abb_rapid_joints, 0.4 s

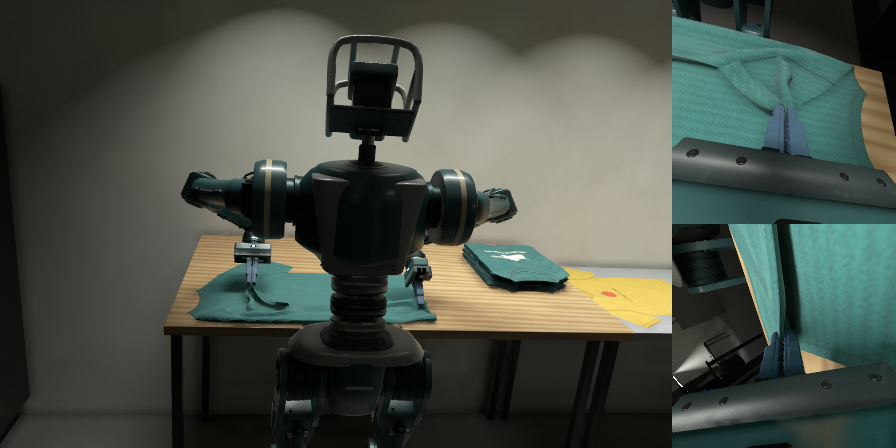R joints 81 43 -117 94 -64 90 -47, 290 -236 34, -73 -2 -68, 68 3 -73, 4. L joints 82 37 -115 73 -58 103 -148, 360 261 58, -78 -1 -62, -2 100 0, 3. Torso joints 450. Base. Camera -1194 193 695, 95 -11 -28, -9 -99 7
T_ROB_R: MoveAbsJ [80.8,43.1,-116.8,93.9,-64.1,90.2,-47.3], vmax, fine, tool0;
T_ROB_R: g_MoveTo 3.7;
T_ROB_L: MoveAbsJ [81.7,37.2,-115.0,73.0,-58.3,102.6,-147.5], vmax, fine, tool0;
T_ROB_L: g_MoveTo 3.5;
Set_torso [450.0];
Set_base [0.0,0.0,0.0];

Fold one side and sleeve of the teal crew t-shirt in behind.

T_ROB_R: MoveAbsJ [79.5,41.4,-116.7,90.2,-63.4,91.2,-49.2], vmax, fine, tool0;
T_ROB_R: g_MoveTo 1.4;
T_ROB_L: MoveAbsJ [77.6,30.8,-114.6,59.8,-59.5,103.9,-153.8], vmax, fine, tool0;
T_ROB_L: g_MoveTo 0.3;
